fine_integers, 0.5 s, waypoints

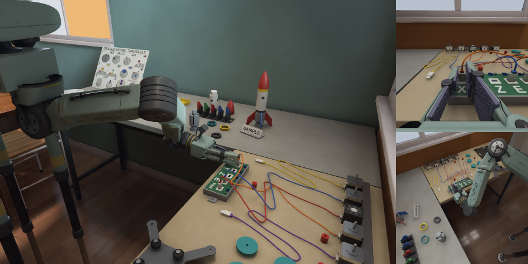R 771 150 48, 93 -36 -8, -36 -93 0, 14. Base. Camera 767 -619 502, -14 89 -43, 99 16 1
77142,14979,4773,21012,-3938,19487,1388,0,0,0

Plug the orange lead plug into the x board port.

77195,14982,4220,21192,-3933,19327,6,36,-38,0
